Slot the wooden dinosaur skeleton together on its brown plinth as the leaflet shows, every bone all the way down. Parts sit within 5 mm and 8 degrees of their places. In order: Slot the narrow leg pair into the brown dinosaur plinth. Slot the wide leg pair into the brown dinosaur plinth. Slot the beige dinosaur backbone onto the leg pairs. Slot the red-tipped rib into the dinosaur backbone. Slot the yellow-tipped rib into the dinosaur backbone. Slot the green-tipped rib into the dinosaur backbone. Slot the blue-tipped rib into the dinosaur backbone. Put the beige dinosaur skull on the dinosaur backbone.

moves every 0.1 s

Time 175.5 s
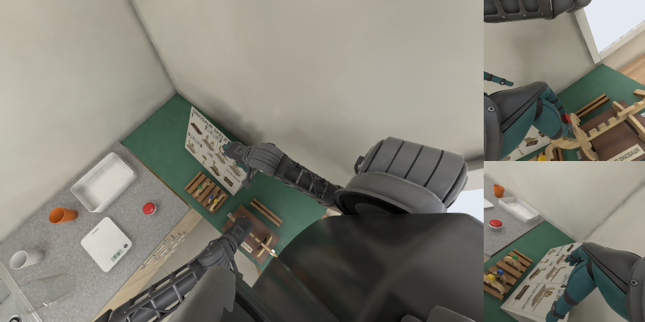C571 R495663303500600500424500565096t515488623i521606624m504606625r487607622e594643257 L502683241501600500437500422007t515468624i515435625m507456565r490458557e412608176

L501528498
L500515500
hold
hold
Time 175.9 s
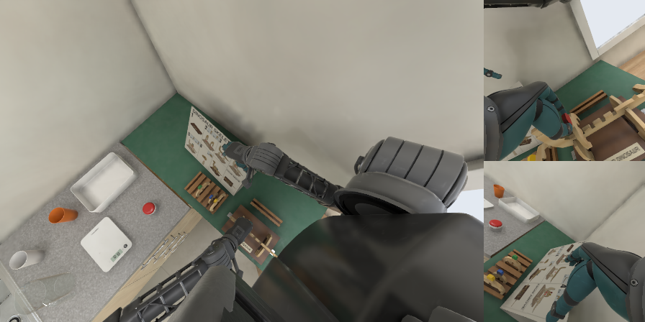C571 R494662303500600500424500565096t515488623i521606624m504606625r487607622e594643257 L502693240501600501437501422007t515468624i515435625m507456565r490458557e415611175

L500500500
hold
L499502500499500500500
L497505500498501499500
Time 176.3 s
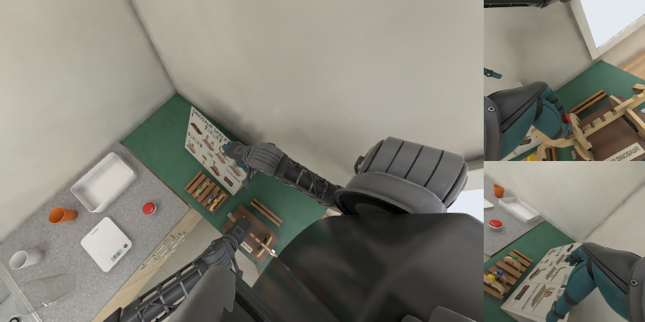C571 R495662303500600500424500565096t515488623i521606624m504606625r487607622e594643257 L502693240501600500437501422007t515468624i515435625m507456565r490458557e415611175

L498507500
L499507500
L501509499
L500512500
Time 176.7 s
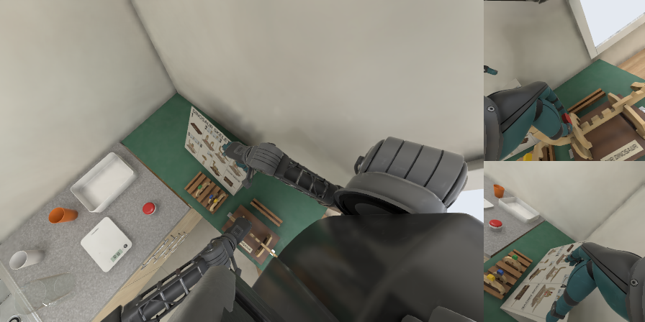C571 R495662303500600500424500565096t515488623i521606624m504606625r487607622e594643257 L501697240502600499436501423007t515468624i515435625m507456565r490458557e415612176

L500514500
L500514500
L500514500
L500514500
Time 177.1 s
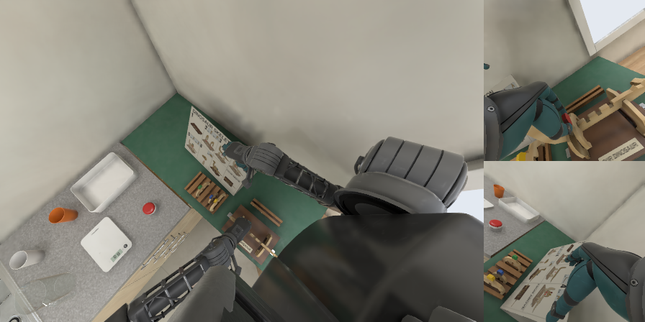C571 R495662303500600500424500565096t515488623i521606624m504606625r487607622e594643257 L501703240502600499436501423007t515468624i515435625m507456565r490458557e417615176

L500510500
hold
hold
hold
Lt500496499i501505499m500499500r500499500
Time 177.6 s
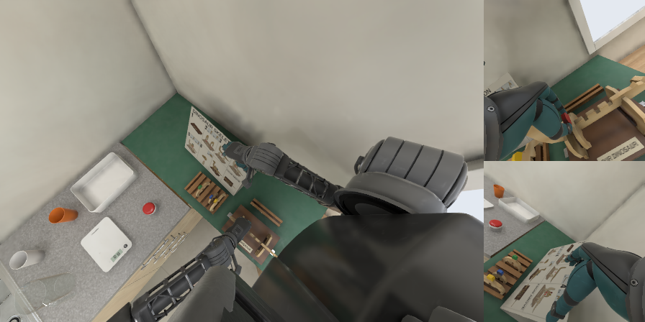C571 R495662303500600500424500565096t515488623i521606624m504606625r487607622e594643257 L501705240502600499436501423007t515468624i515435625m507456565r490458557e418616176

Lt500498500i501502500
Lt500501500i500499500m500501500r500501500
Lt500503500i500497500m500501500r500501500
Lt500505500i499495500
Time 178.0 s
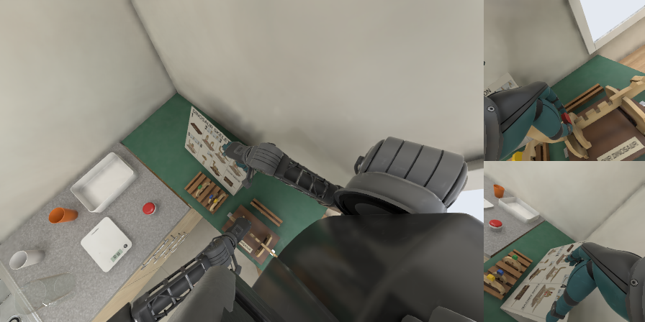C571 R495662303500600500424500565096t515488623i521606624m504606625r487607622e594643257 L501705240502600499436501423010t515469624i515433625m507457565r490459557e418616176

Lt500509500i500493500m500500504r500501503
Lt500508500i500496500m499500506r500501506
Lm499500506
Lm499500505r500500505
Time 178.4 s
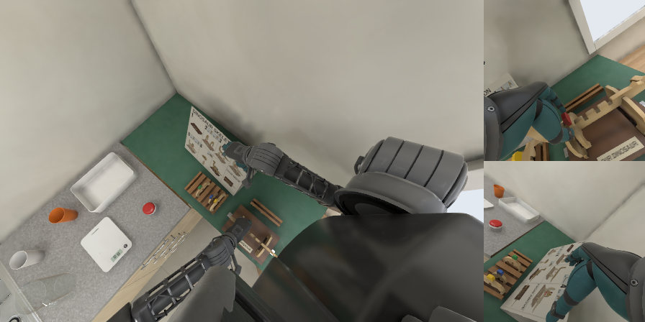C571 R495662303500600500424500565096t515488623i521606624m504606625r487607622e594643257 L501705240502600499436501423020t515477624i515427625m506457569r490460562e418616176

Lm500500502r500500503
Lm500500502
Lm500499502r500500501
hold
hold
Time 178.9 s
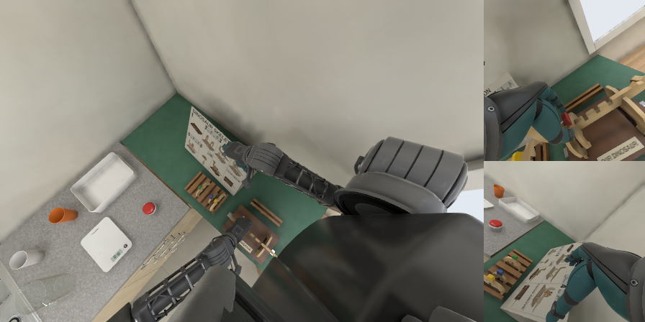C571 R495662303500600500424500565096t515488623i521606624m504606625r487607622e594643257 L501705240502600499436501423022t515479624i515427625m506456574r490460566e418616176

L500495500t500501500
L499487500
L498476501e491487502
L498467502e489482503
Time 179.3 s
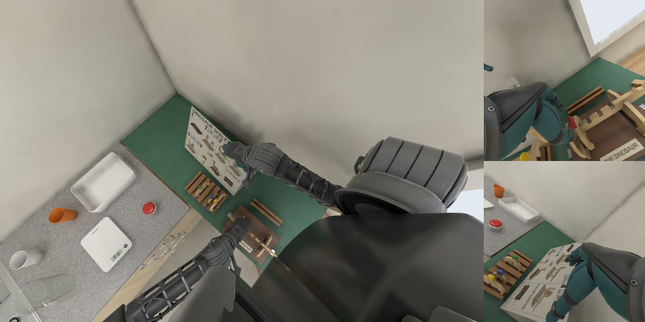C571 R495662303500600500424500565096t515488623i521606624m504606625r487607622e594643257 L501700240502600499436501423023t515479624i515427625m506456574r490460566e416613176

L494461506e486476505
L488458511e484470508
L481465517500500501500
L477475520
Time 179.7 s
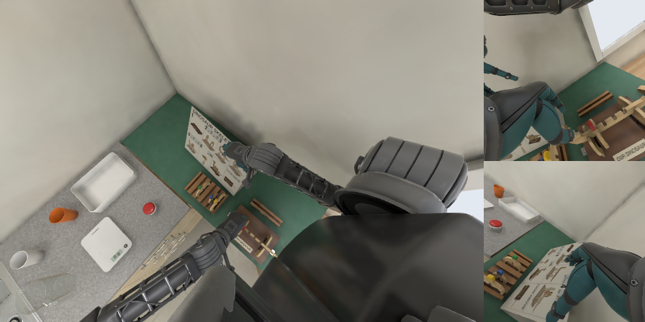C571 R495663303500600500424500565096t515488623i521606624m504606625r487607622e594643257 L495682245501600500436500423023t515479624i515427625m506456574r490460566e410602179

L473489523
L469501525
L467514526
L466524526e500487521
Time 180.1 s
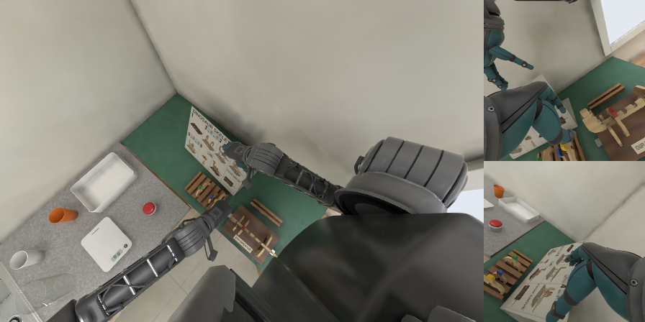C571 R495663303500600500424500565096t515488623i521606624m504606625r487607622e594643257 L481684256501600499436500423023t515479624i515427625m506456574r490460566e407592184

L468532526500500501500e503493525
L471535525e507499529
L477535524e510503531
L482534523e512505531
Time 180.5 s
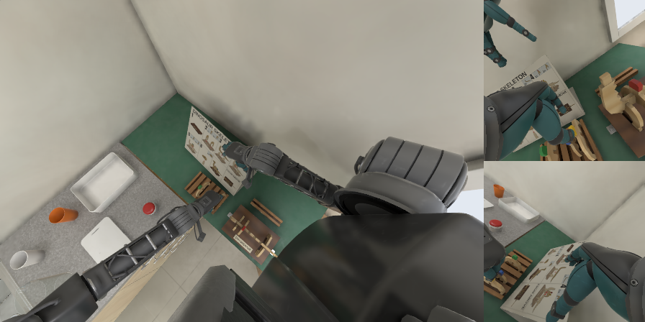C571 R494663303500600500424500565096t515488623i521606624m504606625r487607622e594643257 L470699267501600499436500423023t515479624i515427625m506456574r490460566e409590197

L490529517e512508524
L496522509e509510513
L499513503e505508504
Le502504501
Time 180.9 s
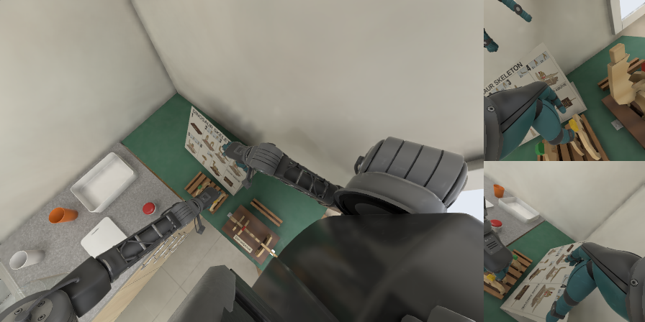C571 R495663303500600500424500565096t515488623i521606624m504606625r487607622e594643257 L468707271501600499436500423023t515479624i515427625m506456574r490460566e413594204

Le500501499
Le499501498
Le499501497
Le500500499
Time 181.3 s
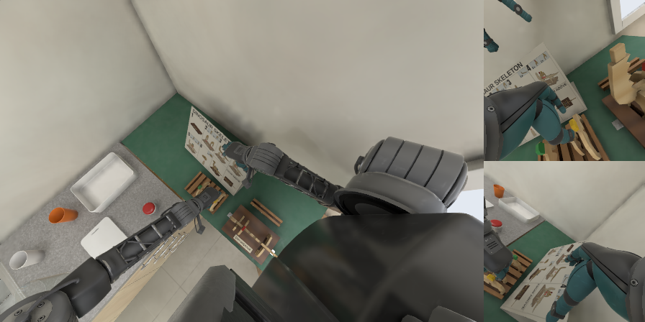C571 R495662303500600500424500565096t515488623i521606624m504606625r487607622e594643257 L468707271500600500436500423023t515479624i515427625m506456574r490460566e413594204

Le500500500
Le500500500
Le500500500
Le500499500
R500500500
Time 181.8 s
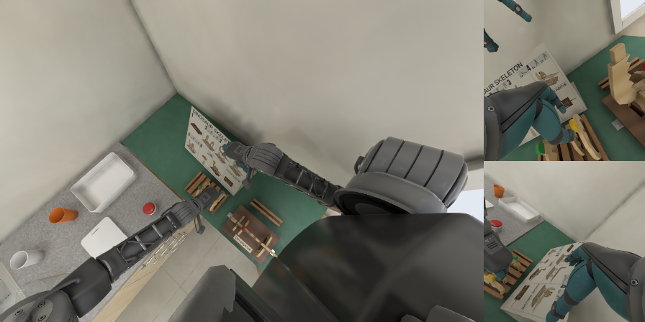C571 R495663303500600500424500565096t515488623i521606624m504606625r487607622e594643257 L468707271500600500436500423023t515479624i515427625m506456574r490460566e413594204

L500504500
L500510500500499500500
L500513500
L500513500
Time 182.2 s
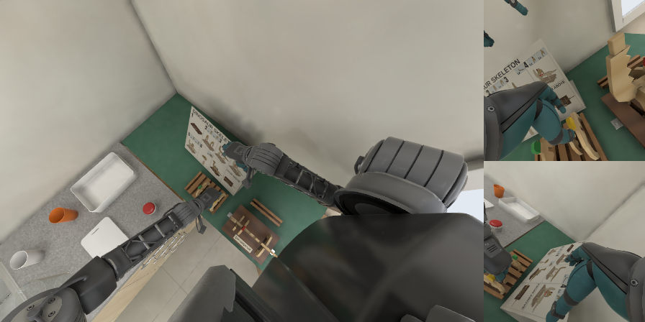C571 R495663303500600500424500565096t515488623i521606624m504606625r487607622e594643257 L468711271500600499437500422023t515479624i515427625m506456574r490460566e415597204

L500512501
L500511500
L500507500
hold
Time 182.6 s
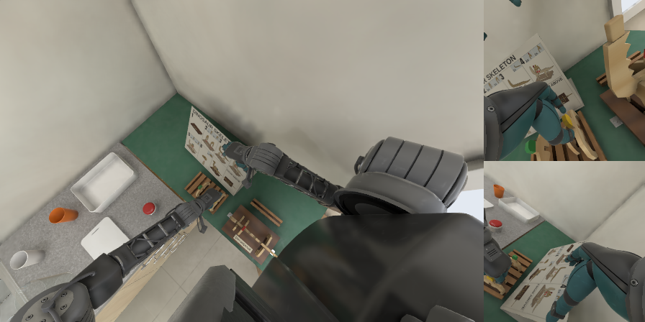C571 R495663303500600500424500565096t515488623i521606624m504606625r487607622e594643257 L468715271500600499437500422023t515479624i515427625m506456574r490460566e416599205

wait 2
Lt500497500i500502500
Lt500496500i500504500
hold
Lt500497500i500504500
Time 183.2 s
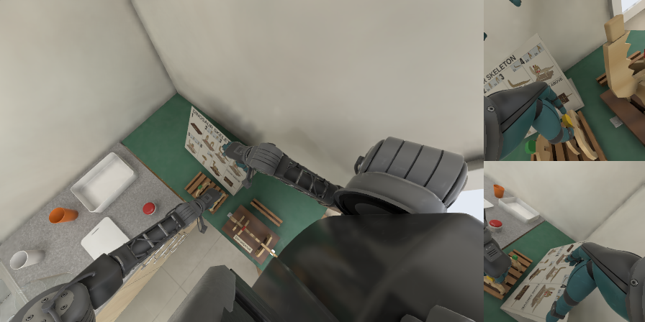C571 R495663303500600500424500565096t515488623i521606624m504606625r487607622e594643257 L468715271500600500437500422018t515476624i515430625m506456574r490460566e416600205

Lt500497500i500504500
Lt500497500i500504500
Lt500497500i500504500
Lt500497500i500504500
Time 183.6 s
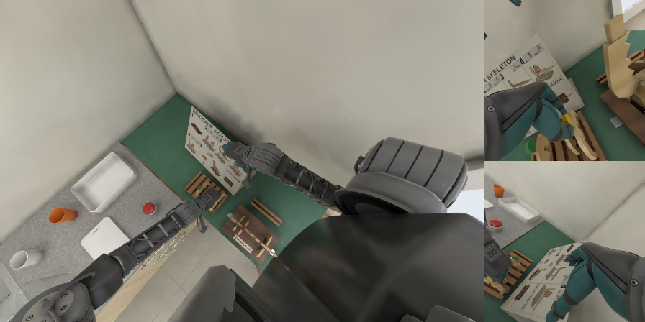C571 R495663303500600500424500565096t515488623i521606624m504606625r487607622e594643257 L468715271500600500437500422013t515473624i516434625m506456574r490460566e416600205

Lt500497500i500504500
Lt500502500i500504500
Lt500499500i500501500
Lt500494499i500505499m500500498r500500498
Li501506498m500500497r500500497
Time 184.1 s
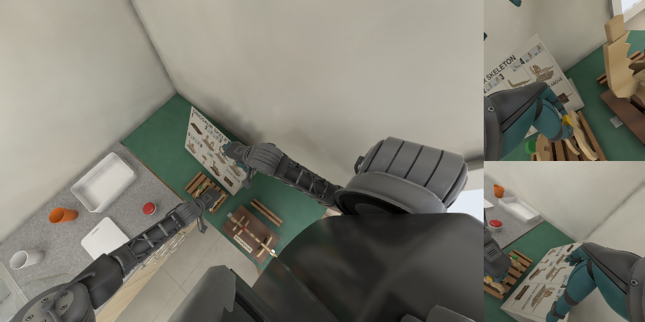C571 R495663303500600500424500565096t515488623i521606624m504606625r487607622e594643257 L468715271500600500437500422011t515472624i516437626m506456574r490460566e416600205

Lt501492499i501507498m500500497
Li501507498m500500497r500500497
Lm500500497r500500497
Lm500500497
